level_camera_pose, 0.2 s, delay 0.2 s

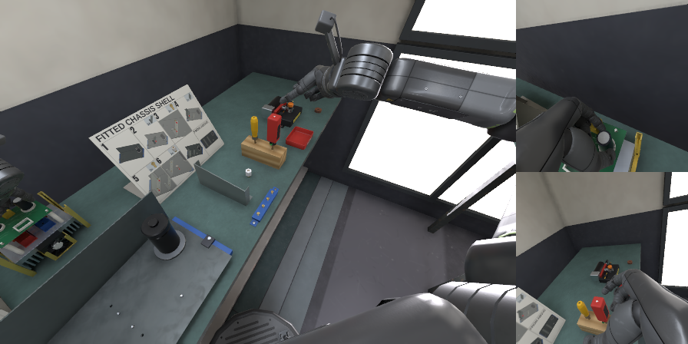R 88 249 522, -67 64 38, 49 0 87, 47, tips 15 4 125, 15 89 125, 6 44 74, -10 40 66, -21 39 60. L -676 468 327, -15 91 38, 94 1 34, 17, tips 15 -24 124, 15 -68 126, 7 -45 64, -10 -42 57, -22 -42 51. Base. Head -16 47. Camera 632, 0 73 68, 100 1 0
R522562381433564538549500587047t500500500i500500500m500500500r500500500l500500500 L331617332485591538594501534017t500500500i500500500m500500500r500500500l500500500 B500500500 E500500

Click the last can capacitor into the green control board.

Rr500500499 L331616332485591538594501534018i500498500m499501509r500501506l501502506
